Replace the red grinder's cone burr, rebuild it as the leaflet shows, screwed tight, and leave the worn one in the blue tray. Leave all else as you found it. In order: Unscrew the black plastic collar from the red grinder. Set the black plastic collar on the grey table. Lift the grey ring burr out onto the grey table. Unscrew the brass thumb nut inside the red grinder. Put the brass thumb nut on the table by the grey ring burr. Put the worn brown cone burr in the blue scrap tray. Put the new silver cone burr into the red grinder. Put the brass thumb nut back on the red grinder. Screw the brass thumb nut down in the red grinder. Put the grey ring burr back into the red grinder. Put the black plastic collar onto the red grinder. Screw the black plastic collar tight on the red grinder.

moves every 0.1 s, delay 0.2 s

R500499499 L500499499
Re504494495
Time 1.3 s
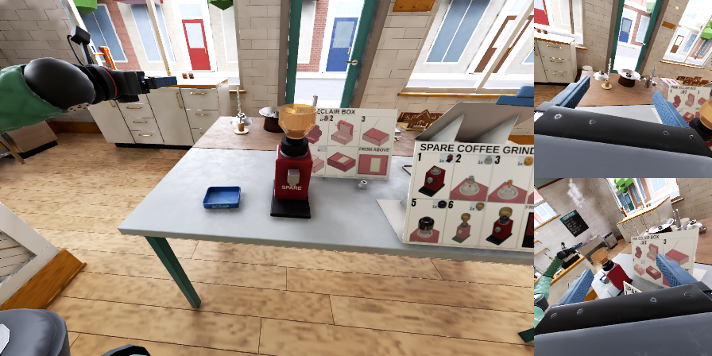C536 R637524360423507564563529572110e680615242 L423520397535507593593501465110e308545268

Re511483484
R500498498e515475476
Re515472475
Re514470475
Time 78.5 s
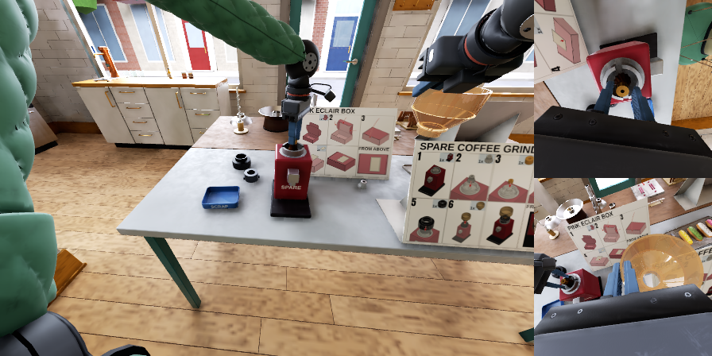C536 R584522358515560578598500481007e680547279 L522564386500600500444500417032e412464340

L500498498500555500500e492529522
L499499499500555500500
L498499499500556500500e493529519
L498500500500556500500
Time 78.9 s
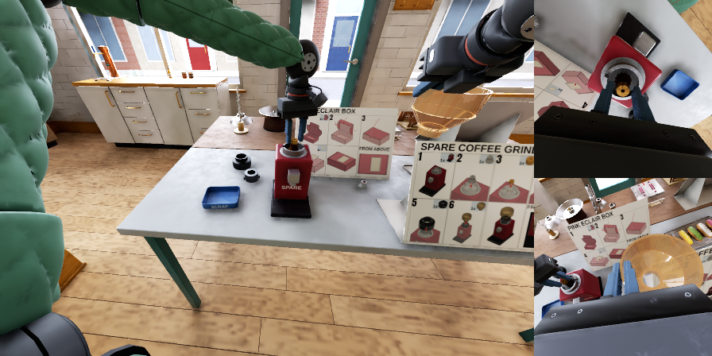C536 R584522357515560578598500481007e680547278 L523564385500600500402500479032e406474347

L499499499500556500500e496527517
L499498499500555500500
L499498499500555500500e498524515
L499499499500555500500
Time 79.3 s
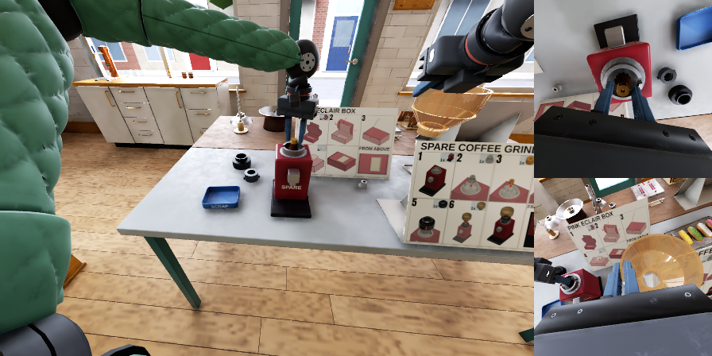C536 R584522357515560578598500481007e680547278 L522564386500600500417500555032e402485353

L499499499500556499500e499524513
L499500499500555500500
L499499499500555500500e501522512
L499499499500554500500
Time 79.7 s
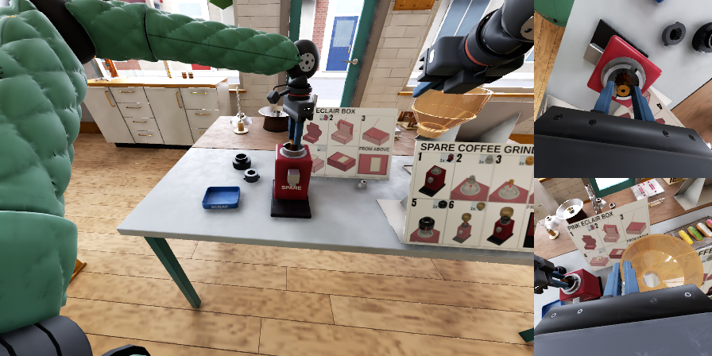C536 R584522357515560578598500481007e680547278 L522564385500600500480500598032e399494358

L499498499500555500500e502521511
L499499499500556500500e501520510
L499499499500556500500
L498499499500555499500e501521509
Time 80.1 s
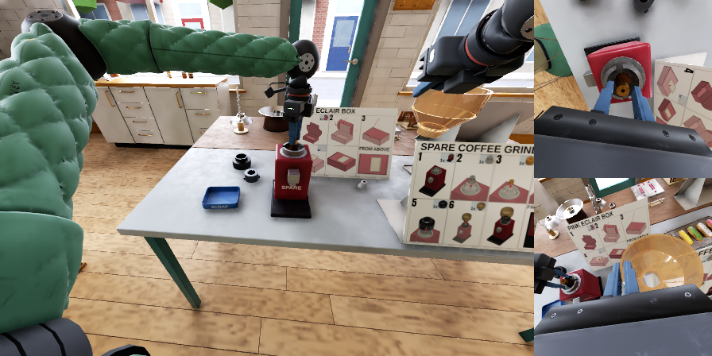C536 R584522357515560578598500481007e680547278 L523564385500600500554500584032e398502362

L498499499500556500500
L499498499501557500500e503518508
L499499499500550500500
L499499499500532499500
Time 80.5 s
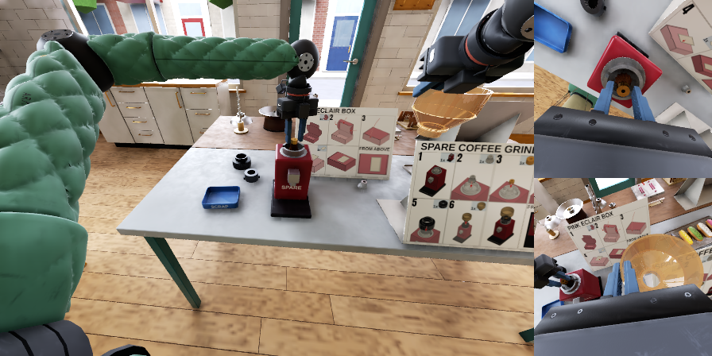C536 R584522357515560578598500481007e680547278 L522564385500600500598500520032e398509364

hold
L499498499500502500500
hold
L499499499
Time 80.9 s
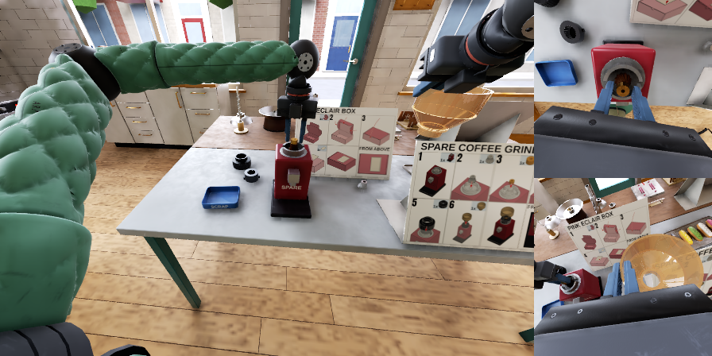C536 R584522357515560578598500481007e680547278 L522564385501600500596499473032e397513366

hold
L498499499500500500468
hold
hold
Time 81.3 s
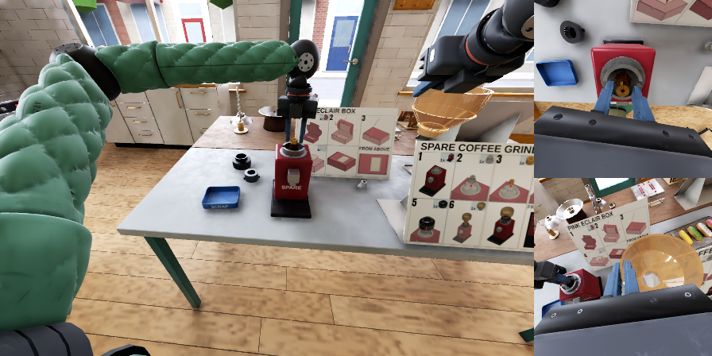C536 R584522357515560578598500481007e680547278 L522564385500600500596500473032e398513366

hold
hold
L499499499500486500500e504496500
L499498499500465500500
L499498499500450500500e504488497
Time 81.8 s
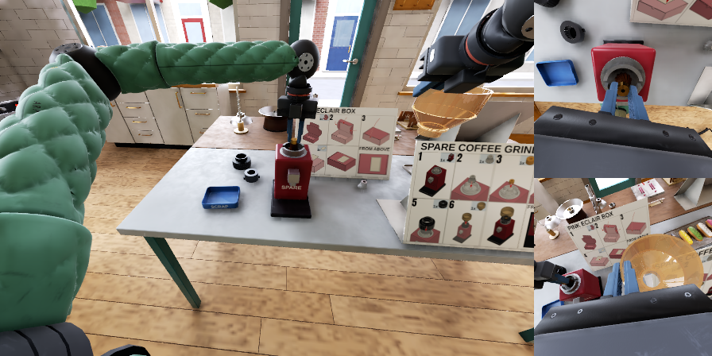C536 R584522357515560578598500481007e680547278 L522564385500600500596500473019e398513366

L499498499500445500500
L499498499500445500500e505486496
L499498499500445500500
L499498499500445500500e506484495
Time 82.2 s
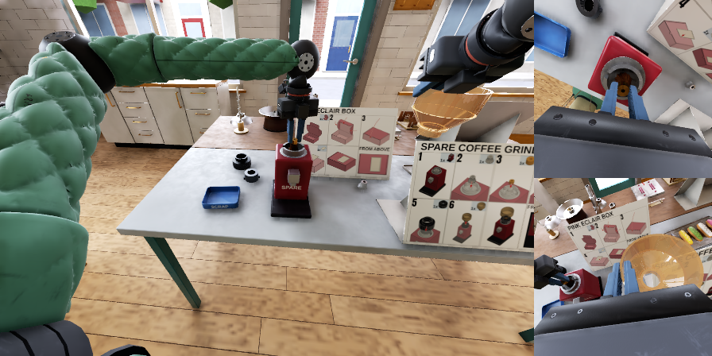C536 R584522357515560578598500481007e680547278 L523564385500600500595500532019e398508364

L498498499500446500500
L498498499500444500500e507483494
L498498499500446500500
L499498499500444500500e509482494
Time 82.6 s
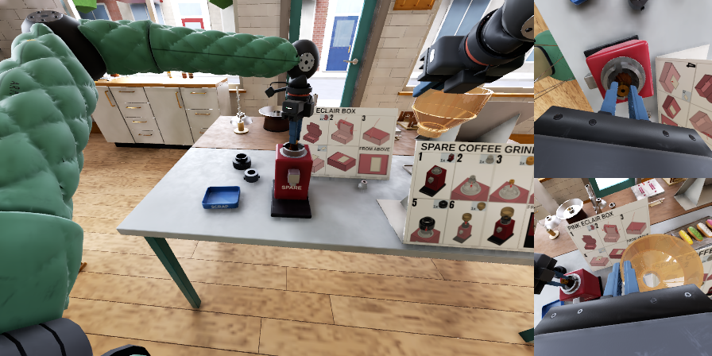C536 R584522357515560578598500481007e680547278 L523564385500600500544500590019e398501361

L498498499500445500500
L499498499500446500500e510481493
L498498499500445500500
L499498499500445500500e512481492
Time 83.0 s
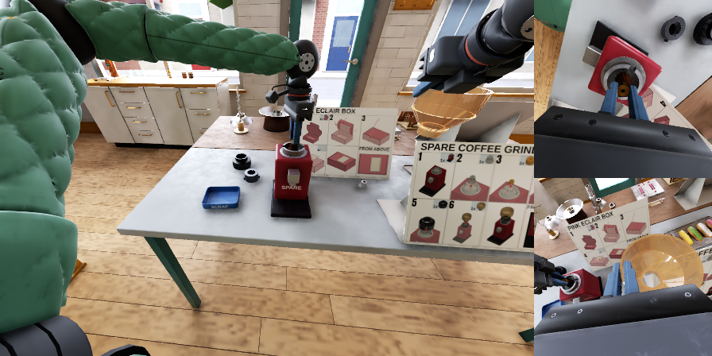C536 R584522357515560578598500481007e680547278 L523564385501600500469500595019e400493357

L498498499499445500500e512481492
L499498499499445500500
L499497499500443500500e515479490
L498497499500443500500e516477488
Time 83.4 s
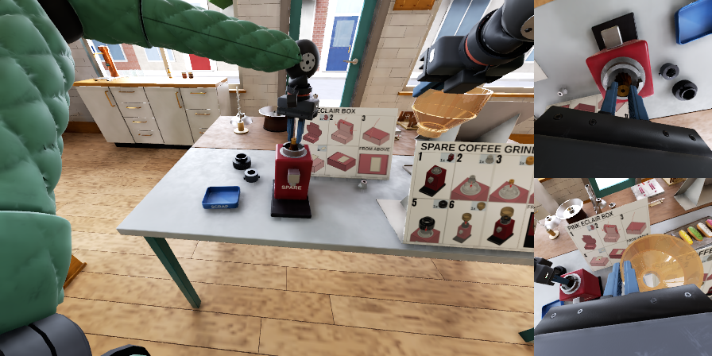C536 R584522357515560578598500481007e680547278 L523564386500600500411500546019e402484353

L498497498500442500500e517475486
L499497499500443500500
L499496499500443500500e520476486
L499497499500457500500e518482489
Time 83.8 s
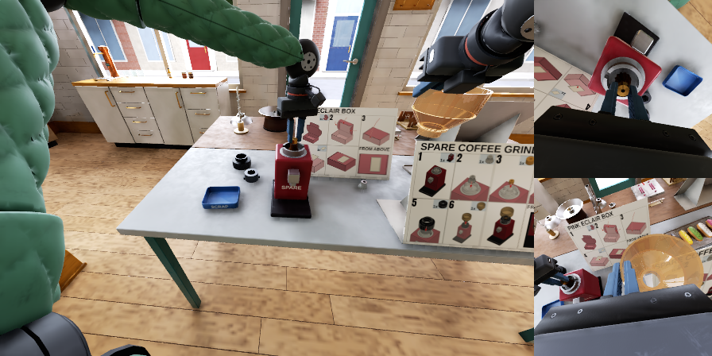C536 R584522357515560578598500481007e680547278 L522564385500600500406500467019e407473346

L499497499500478500500
hold
hold
L498498499
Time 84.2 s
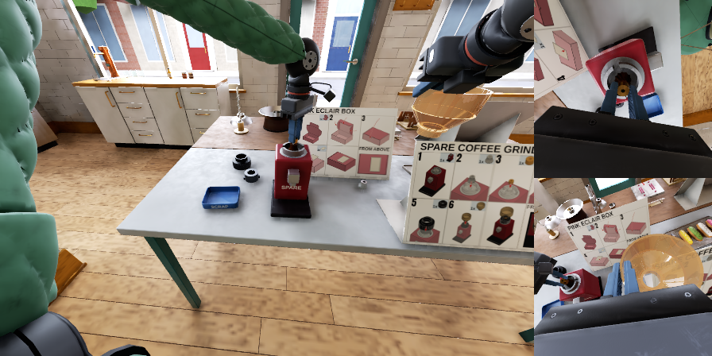C536 R584522357515560578598500481007e680547278 L522563386500600500440500420019e412464340

L498495499e500507507
L498490499501501500500e496511510
L496484504501506499500e490517513
L492481511500511499500e489519513
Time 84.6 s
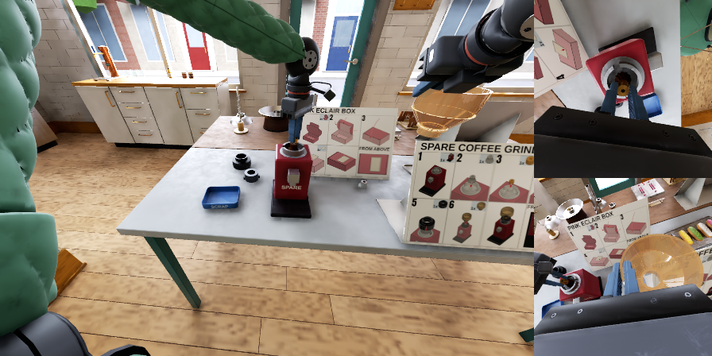C536 R584522357515560578598500481007e680547278 L522563385500600500440500420019e411465340

L483487524500515500500e488521514
L476493536500518500500e488523515
L472498542500519500500
L471499544500519500500
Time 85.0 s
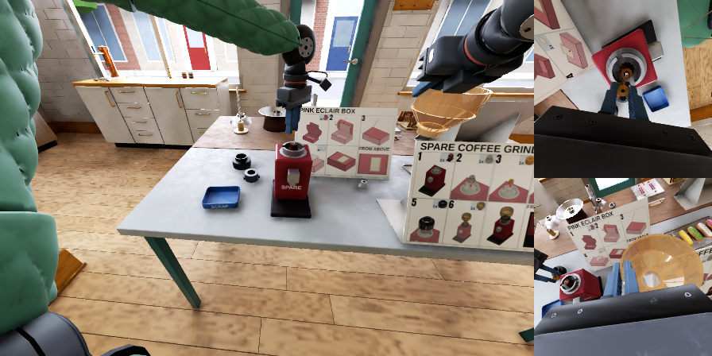C536 R584522357515560578598500481007e680547279 L519557391500600500430500428019e405470344

L471500543500519500500
L472501542501519500500e494523515
L474505538501519500500e497521514
L477509535501520500500e499523515
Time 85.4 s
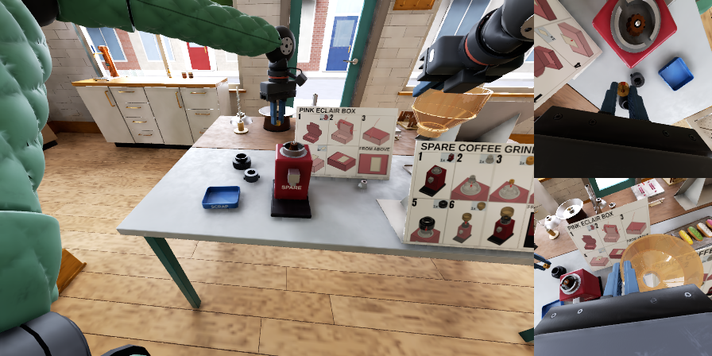C536 R584522357515560578598500481007e680547278 L508557409501600499413500450019e398480348

L481517529501520500500e499525516
L483523524501519500500e500526516
L487530517500519500500e501526516
L491537512500519500500e502528516
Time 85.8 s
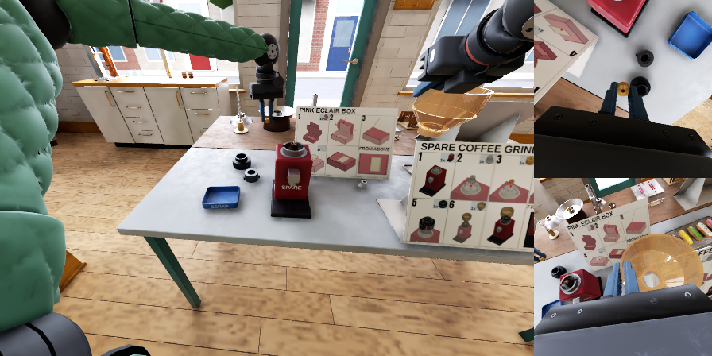C536 R584522357515560578598500481007e680547278 L499561424501600500403501476019e394488352

L495544506501520500500e503528517
L497549502501520500500e503530517
L499550499500519500500e504530516
L499552499500519500500e506532517
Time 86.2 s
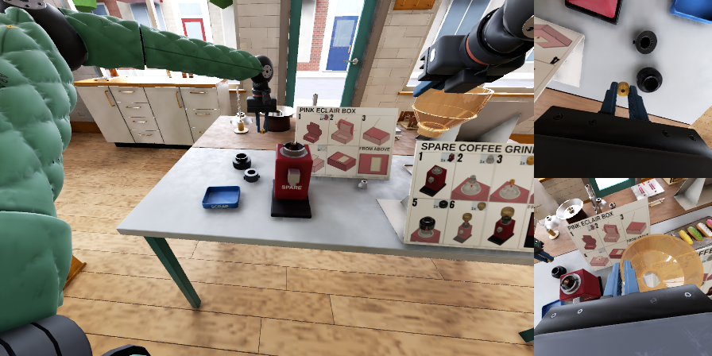C536 R584522357515560578598500481007e680547278 L496576429500600500400500504019e393498357

L500552499500519500500e506531516
L500551499501519500500e506531515
L500549499501519500500e507530514
L499544499500517499500e508528513
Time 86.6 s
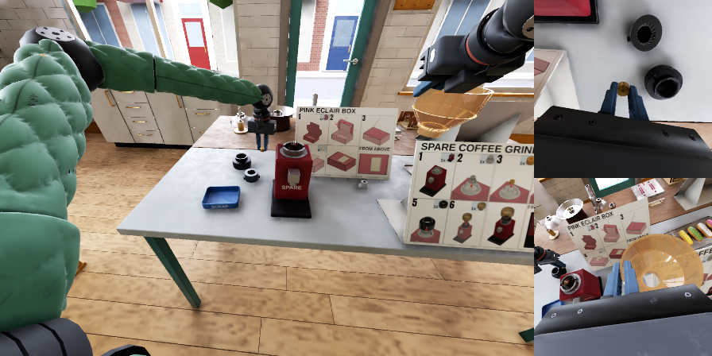C536 R584522357515560578598500481007e680547278 L495598430500600500405500531019e393509362

L499533499500511500500
L499522499500505500500
L500508499
L499502499500500500515
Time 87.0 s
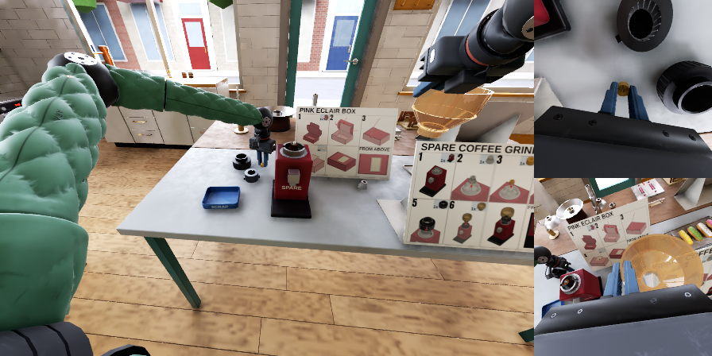C536 R584522357515560578598500481007e680547277 L495617429500600500414500552019e394518366

hold
hold
hold
hold
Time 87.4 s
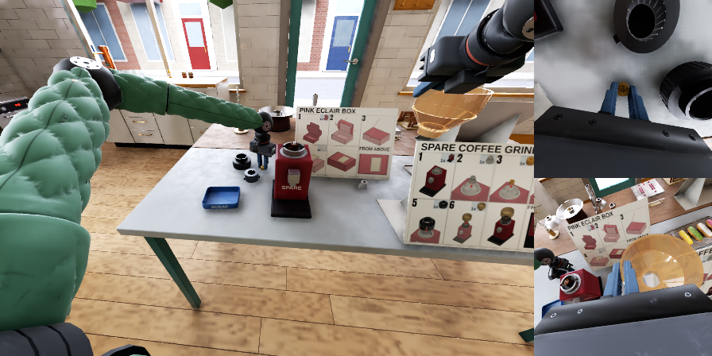C536 R584522357515560578598500481007e680547278 L496619429500600500415500553025e394519366

hold
hold
hold
L500499499
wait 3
L499491499
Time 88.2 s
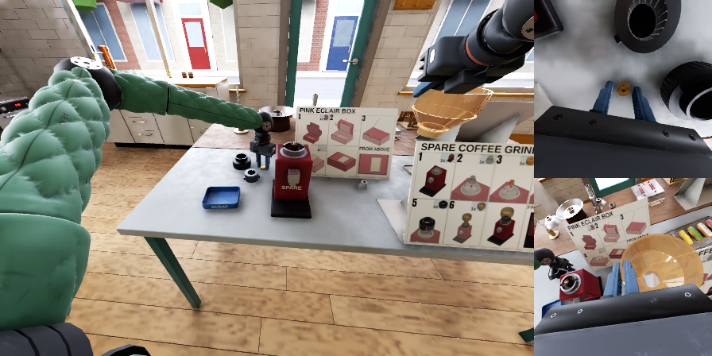C536 R584522357515560578598500481007e680547278 L496619429500600500415500553034e394519367

L499483499500501499497
L499472499500504499500
L499464499500508500500e502490497
L499454499500511500500e503485496
L500446499500513500500e502484495
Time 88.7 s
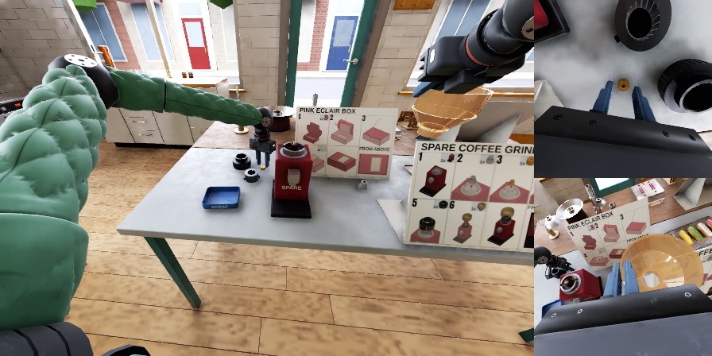C536 R584522357515560578598500481007e680547278 L496614429501600500416501554033e393518365

L499444499500513500500e501485495
L499444499500513500500e503486496
L499444499500513500500e504486496
L500444498500514500500e505486496
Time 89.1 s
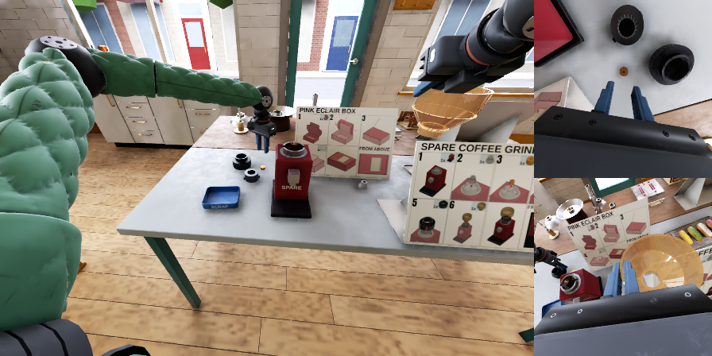C536 R584522357515560578598500481007e680547278 L496594429501600500426501568031e391510362

L503447492500515501500e506487496
L508449485500516500500e507486496
L514459474500517500500
L520468465500518500500
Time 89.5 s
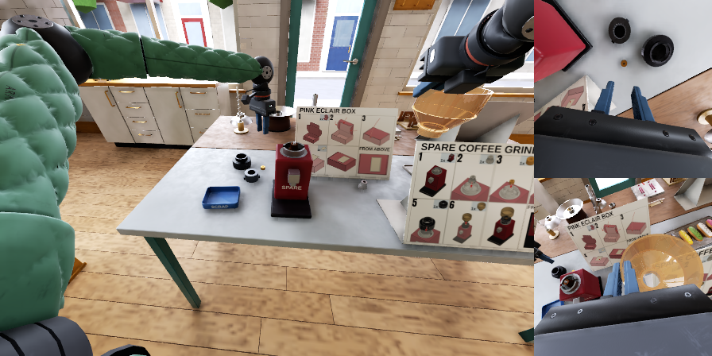C536 R584522357515560578598500481007e680547278 L496571428501600500442500581031e390502358

L525482457500517500500
L528493454500515500500e513494503
L528499453500514500500e515494503
L528501452500514500500e516495504
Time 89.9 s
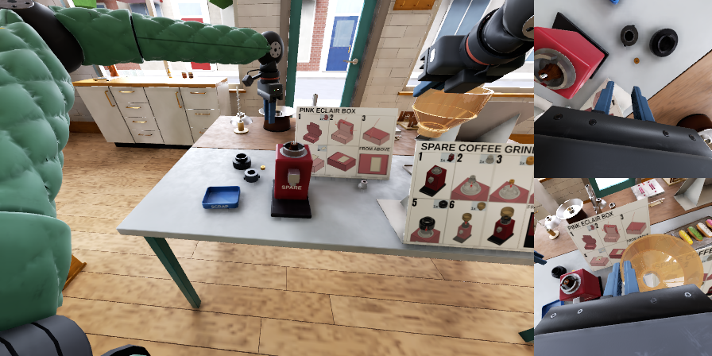C536 R584522357515560578598500481007e680547278 L504558416501600500463500593031e391497356

L527502453500513500500e516499506
L526502456500512500500e518499507
L521501464499510500500e516500506
L514501475499507500500e513501505
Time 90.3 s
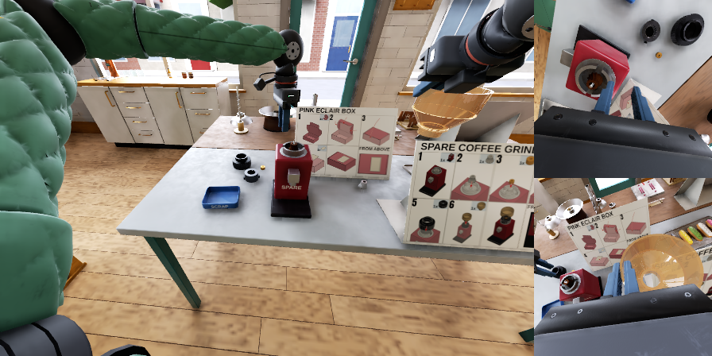C536 R584522357515560578598500481007e680547278 L516559397500600501481499598031e395494356

L506499487499504499500
L502499494
hold
L499499499500500500500
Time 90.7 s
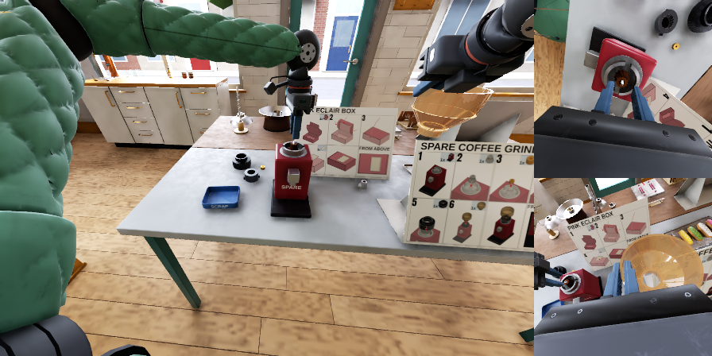C536 R584522357515560578598500481007e680547278 L522560386500600500493500600031e399492357

hold
hold
L499509499
L498520499
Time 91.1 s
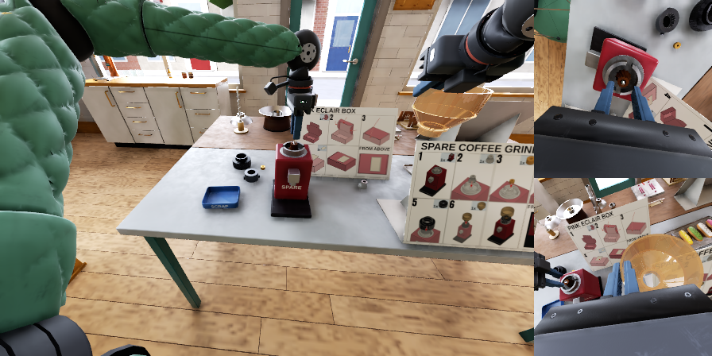C536 R584522357515560578598500481007e680547278 L523560385500600500493500600031e400492357

L498524499
L498519499e505509507
L499512499
R499498498 L499506499501500500504
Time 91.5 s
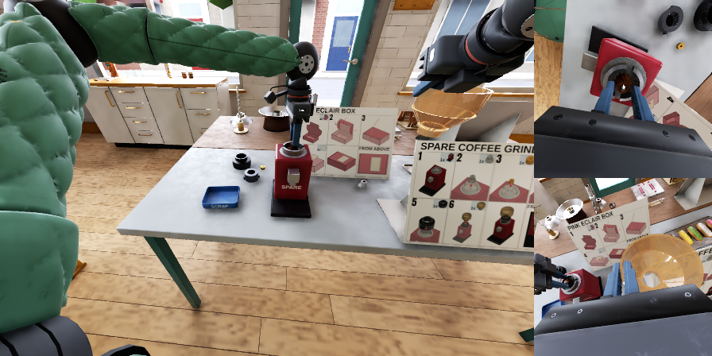C536 R584522357515560578598500481007e680547278 L523566386500600500493500600031e399495359

L499504499
L499505499
L499507499
L499507500
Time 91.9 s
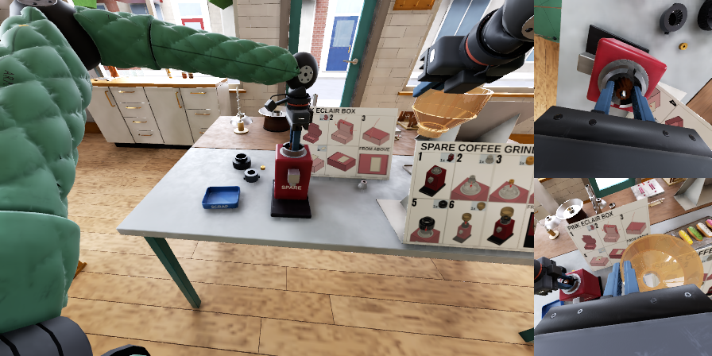C536 R584522357515560578598500481007e680547278 L523570385500600501493499600032e400496359

hold
hold
L498500499500500500465
hold
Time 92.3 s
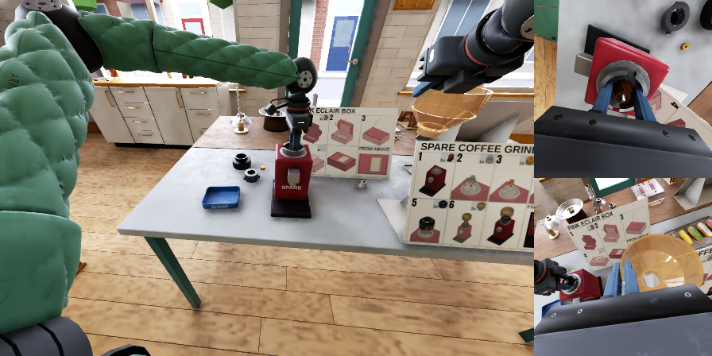C536 R584522357515560578598500481007e680547278 L523573386500600500493500600035e400498360

hold
hold
hold
hold
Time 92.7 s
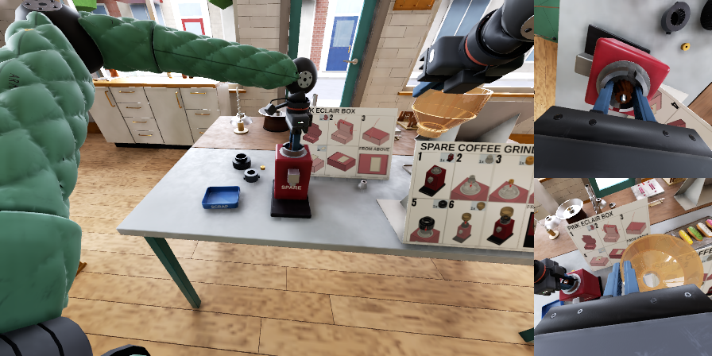C536 R584522357515560578598500481007e680547278 L523573386500600500493500600034e400498360

L499497499
L499492499
L499486499
L498481499e503495499
L498476499e504493498
L497473499e502493497
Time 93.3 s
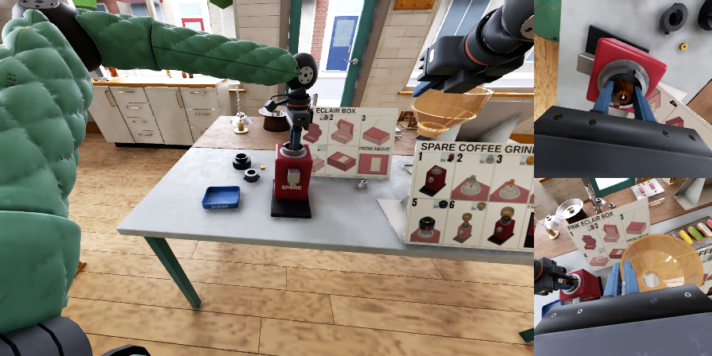C536 R584522357515560578598500481007e680547278 L523570385500600500493500600034e400497359

L486474497500497500500e492495494
L472477496500494500500e478497489
L456484494500493500500e464502485
L446493492500492500500e456508483
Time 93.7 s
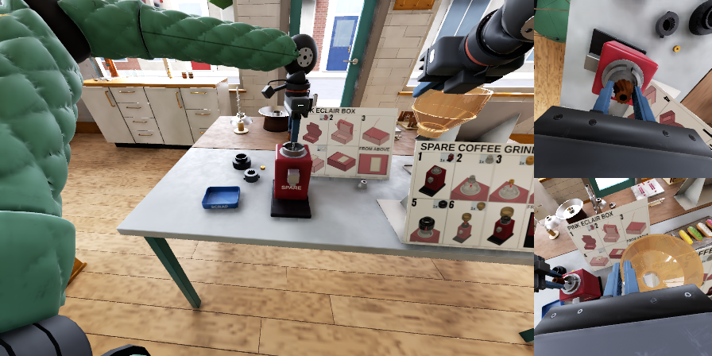C536 R584523357515560578598500481007e680547278 L519560385500600500490500600034e398493357

L441498491500492500500e452511481
L441500492499492500500e452513479
L443501492499493500500e455515478
L444505492500492500500e455519477
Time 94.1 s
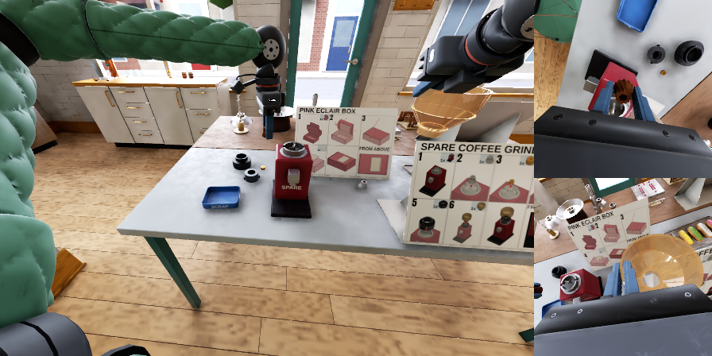C536 R584522357515560578598500481007e680547278 L498558382500600501479499598034e379494348

L447513493500491501500e458522479
L450524493500491501500e462526482
L459535494500491501500e470527487
L467544495500491500500e476528491
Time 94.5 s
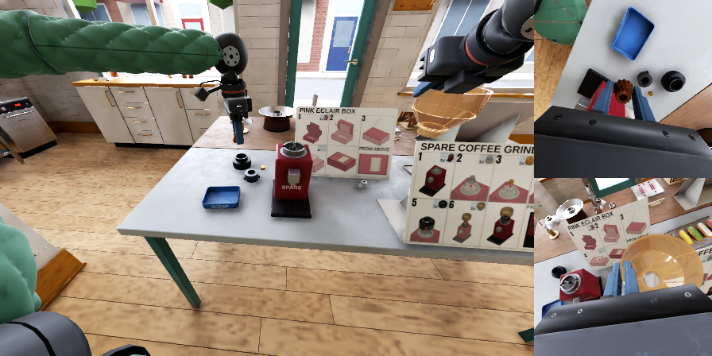C536 R585522357515560578598500481007e681547278 L476562380500600500468500595034e359501338

L476550496500492500500e483526496
L482551497500493500500e489524500
L484554497500493500500e492524502
L486551497500493500500e494523503
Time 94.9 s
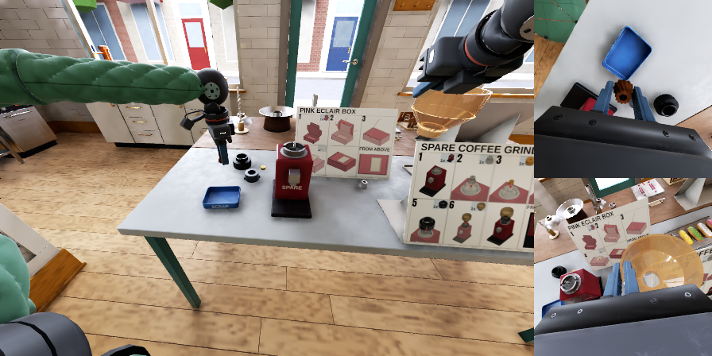C536 R585522358515560578598500481007e681548278 L464581378500600500457500590034e347512332

L489539497500494500500e497518504
L493527498500496500500e499512504
L496513498500498500500
L498505499
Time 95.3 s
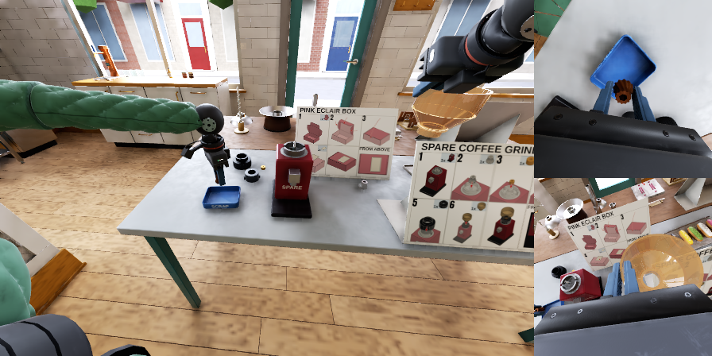C536 R585522358515560578598500481007e681547278 L458600378500600500449500586034e343521331

L500499499
hold
hold
hold
hold
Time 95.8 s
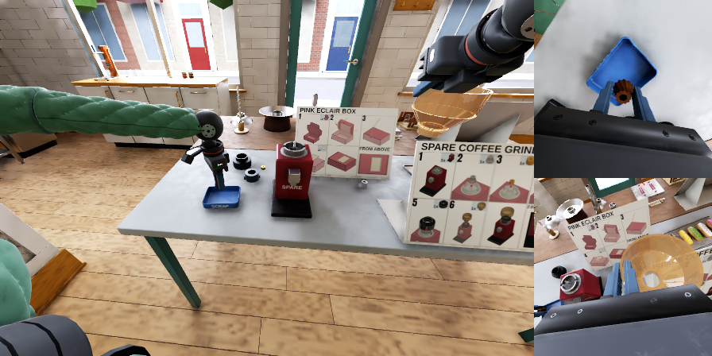C536 R585522358515560578598500481007e681547278 L458603378500600500448500585034e342523331

hold
L501498499
hold
L501498499
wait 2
L503509498501499500500
L505521497
L504530497
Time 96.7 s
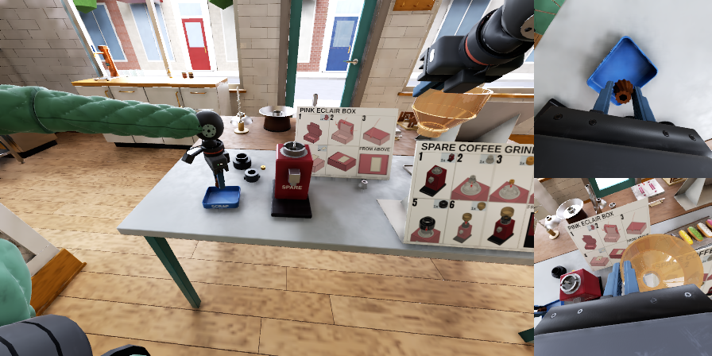C536 R585522358515560578598500481007e681547278 L458603378500600500448500585034e343523332

L502532498
L500526498e503521510
L500519498e501520508
L499509499
